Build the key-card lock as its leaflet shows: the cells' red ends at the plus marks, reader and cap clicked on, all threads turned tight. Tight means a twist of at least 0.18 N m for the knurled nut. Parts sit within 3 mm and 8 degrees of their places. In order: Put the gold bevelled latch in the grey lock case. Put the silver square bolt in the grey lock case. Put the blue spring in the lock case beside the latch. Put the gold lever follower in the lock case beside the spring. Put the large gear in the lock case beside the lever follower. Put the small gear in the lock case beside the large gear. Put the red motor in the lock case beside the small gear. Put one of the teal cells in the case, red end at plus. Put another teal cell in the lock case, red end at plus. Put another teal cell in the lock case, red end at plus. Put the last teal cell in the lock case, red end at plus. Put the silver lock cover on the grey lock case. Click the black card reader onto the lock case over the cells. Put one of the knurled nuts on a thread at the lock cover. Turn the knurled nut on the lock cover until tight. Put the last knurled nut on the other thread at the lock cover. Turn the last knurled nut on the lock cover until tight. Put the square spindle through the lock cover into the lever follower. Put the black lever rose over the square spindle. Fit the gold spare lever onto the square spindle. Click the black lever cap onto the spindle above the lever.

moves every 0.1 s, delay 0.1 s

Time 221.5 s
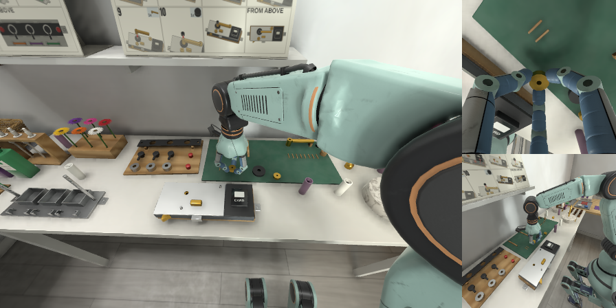C545 R498600333501600500594499534019t500482646i516509646m485509646e542517261 E503545

R467486471499489500500
R466487470500488500500
R467490469500487501500
R468492468499487501500
R468494467499488500500
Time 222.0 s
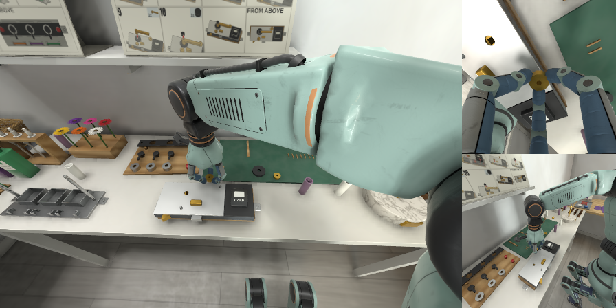C545 R480594316501600500584499554019t500482646i516509646m485509646e540515255 E503545

R470496469499489500500
R474497472499490501500
R478498476499492501500
R482499480499495500500
R486500485499497500500
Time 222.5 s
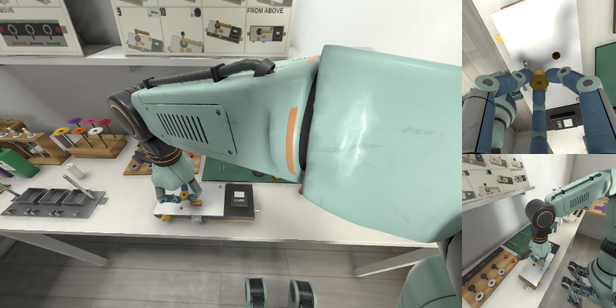C545 R467592302501600500574499567019t500482646i516509646m485509646e537515253 E503545

R492500492500498501500
R497500497
hold
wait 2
R501501500
R501503500
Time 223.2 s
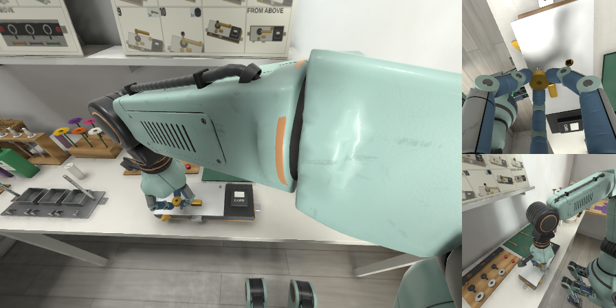C545 R465592300500600500573500569019t500482646i516509646m485509646e536515253 E503545

R502504500i486491492m513493493
R502505500
R501505500
R500505500
R500506500
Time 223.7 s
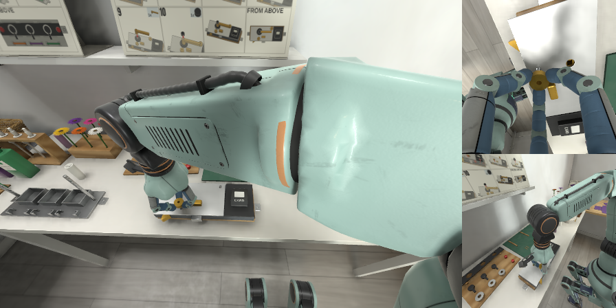C545 R465595300500600500573500569019t500482646i516509646m485509646e536515253 E503545

R501506499
R501504499
R500502500
R500502500
R500502500
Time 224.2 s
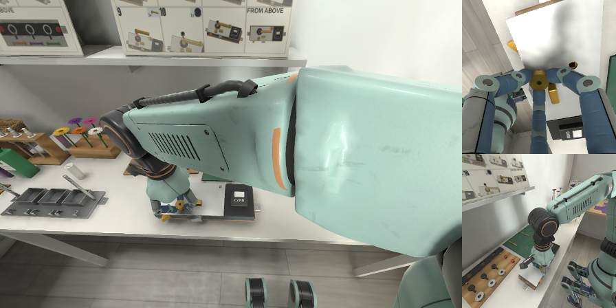C545 R466597299500600500573500569019t500482646i516509646m485509646e536515253 E503545

hold
R500501500
hold
R500502500
R500502500
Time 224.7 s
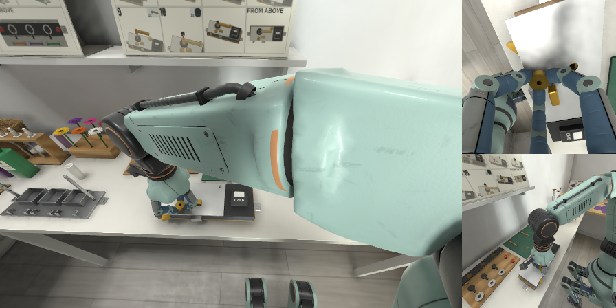C545 R466598299500600500573500569019t500482646i516509646m485509646e536515253 E503545

R500502500
R500502500
R500503500
R500503500
hold
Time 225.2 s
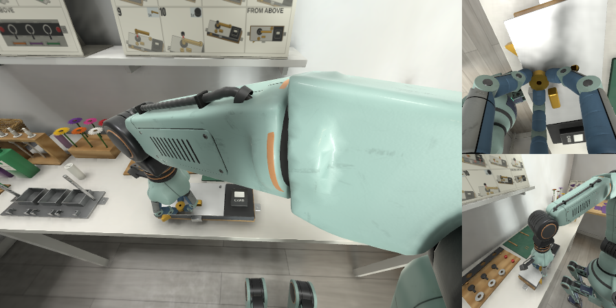C545 R465599300500600500573500569019t500482646i516509646m485509646e536515254 E503545

R500500500
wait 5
R500500500500504500500
R500501500500521500500
R500501500500540499500
R500501500500549499500
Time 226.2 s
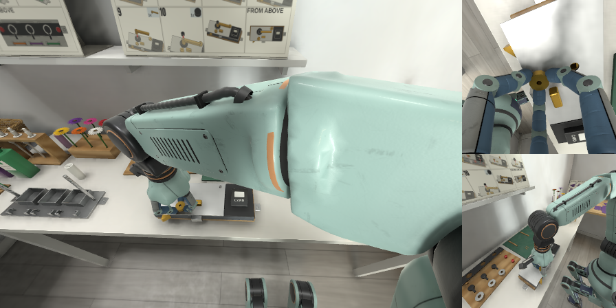C545 R465599299500600500586500551019t500482646i516508646m485509646e536515254 E503545

R500501500500547500500
R501501500500530500500
hold
hold
R500501500500500500500m512493494
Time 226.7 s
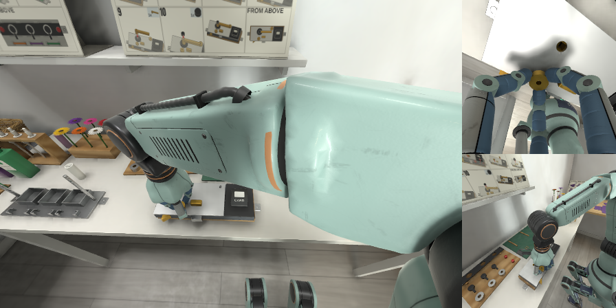C545 R465599299500600499600500499019t500482646i516508646m485509646e536515254 E503545

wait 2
Rt500509497i489493495m509495496
Rt500503499i496498499m503498499
Rt500499500i501501500m499500500
Rt500497500i503502500m497502500
Rt500496500m497502500
Ri502501500
Rt500499500m498501500
Ri501501500
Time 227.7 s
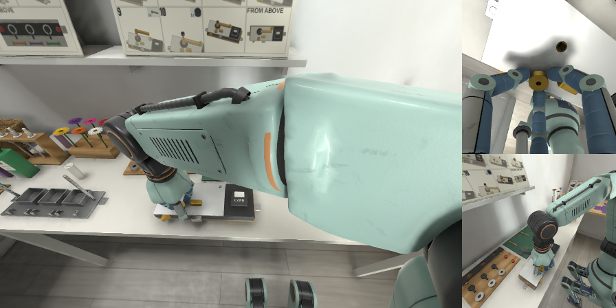C545 R465599299500600499600500499028t500477647i519510647m481511647e536515254 E503545

hold
R500496500m499501500
R500493500t500499500
R500491500i500501500
R499491501
hold
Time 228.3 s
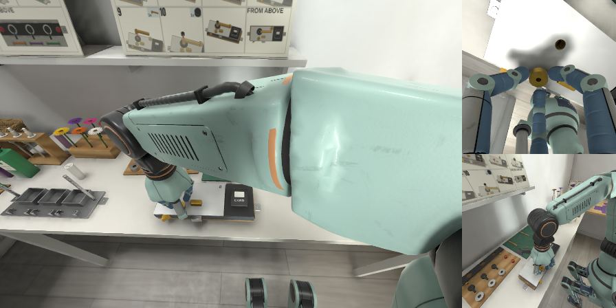C545 R465596299500600499600500499030t500477647i520511647m480512647e536515253 E503545

R500499500
hold
hold
R500500500500476500500t500506500i496497500m504497500
R500500500499452501500
R500500500499443501500t500506500i495497500m504497500
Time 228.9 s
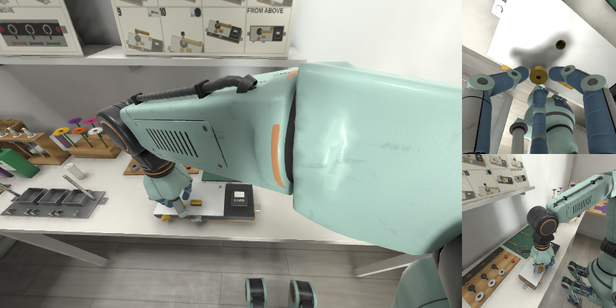C545 R465596299500600499597500524026t500479647i518511647m482511647e536515253 E503545

R500500500500443500500t500502499i498499499m502499499
R500500500500443500500t500505498i493496497m506496497
R500500500500443501500t500502499i497498499m502499499
R500500500500443501500t500505498i493496497m506496497
R500500500500442500500t500508496i491495495m509495495
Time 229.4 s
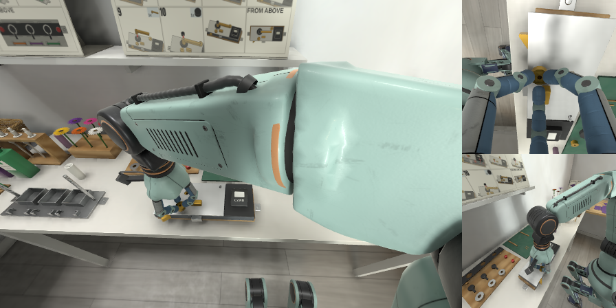C545 R465596299500600499526501597012t500486645i512507645m487507645e536515253 E503545

R500500500499442500500t500509496i490494494m511494494
R500500500499443500500t500495502i505503503m494504503
R500500500500443500500t500493504i508505505m493504505
R500500500500442500500
R500500500500442501500
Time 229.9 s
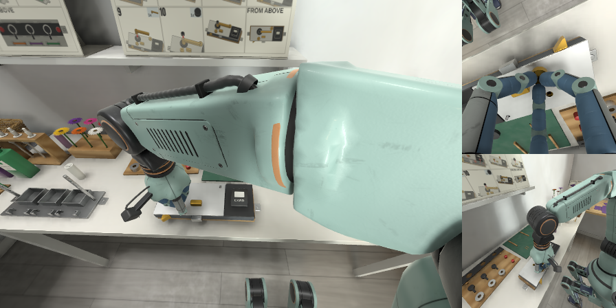C545 R465596299500600499426501568012t500485646i512507646m487507646e536515253 E503545

R500500500499443501500
R500500500500443500500
R500501500500443500500
R500500500500442500500
R500500500500442500500
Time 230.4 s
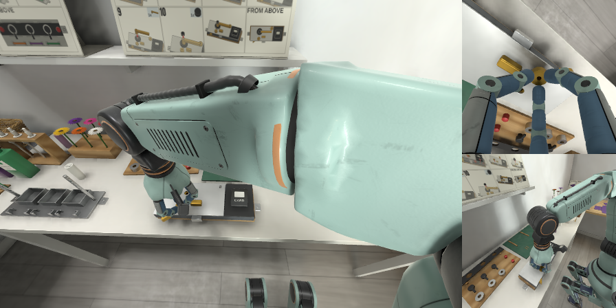C545 R465596299500600499406500467016t500484647i514508647m486508647e536515253 E503545

R500500500500443500500
R500500500500442500500
R500500500499442501500
R500500500499442501500
R500500500500443500500
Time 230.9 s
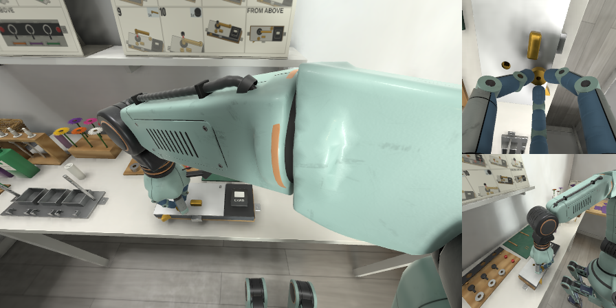C545 R465596299500600498485498401016t500484647i514508647m486508647e536515253 E503545

R500501500501446500500
R500504500500466501500
R500506500500492500500
R500505500500522500500
R500505500500545500500
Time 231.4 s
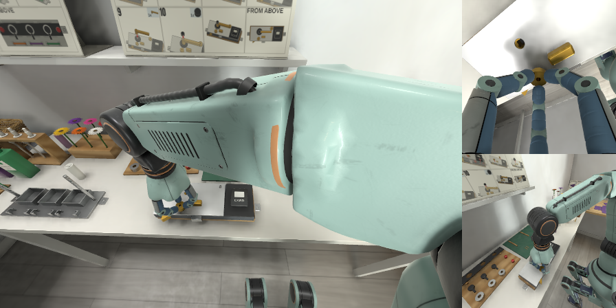C545 R465597300500600499540499408015t500485646i514508647m486508646e536515254 E503545

R500504500500555499500t500499500
R500504500500557499500i499500500
R500504500500558499500
R501504500500557500500
R500504500500557500500
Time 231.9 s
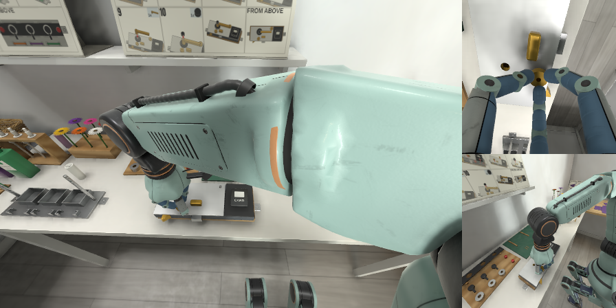C545 R465597300500600499444500417016t500484646i514508647m486509646e536515253 E503545

R500504500500557499500
R500504500499558499500t500500501
R500504500500558500500i499501500
R501504500500557499500
R501504500500558499500m499498501
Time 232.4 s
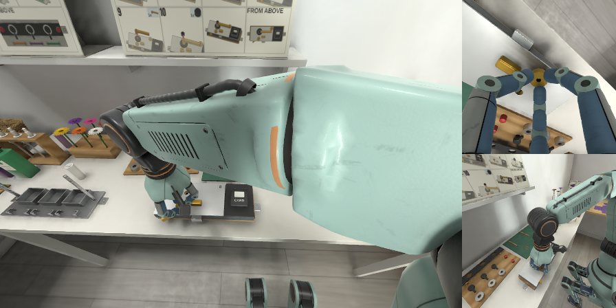C545 R465597299500600500400500507016t500484647i514508647m486509646e536515253 E503545

R500504501500558499500
R500504500500558500500m499497500
R501504500500557500500m499496500
R501504500499557499500
R501504500499557499500
